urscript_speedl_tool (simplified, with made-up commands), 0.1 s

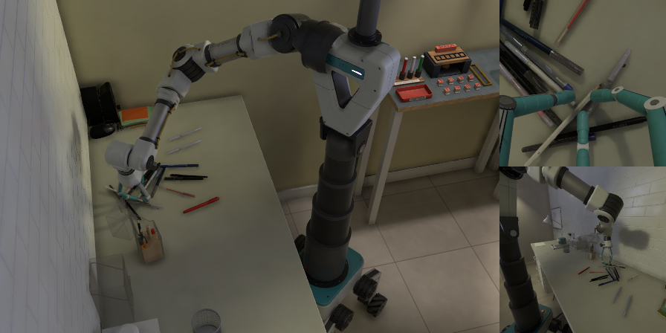R -373 1524 1314, 5 97 25, -20 26 -94, 22, tips 0 -17 199, 15 9 200, -15 9 200. Base. Camera 1554, 0 72 69, 100 0 0

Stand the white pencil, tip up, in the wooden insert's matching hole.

speedl(in_tool([-0.001, 0.023, 0.007, -0.01, 0.02, -0.03]), a=5)
rq_move(223)
set_thumb([0.000, 0.000, 0.000])
set_index([0.000, 0.000, 0.000])
set_middle([0.000, 0.000, 0.000])
set_base([0.000, 0.000, 0.00])
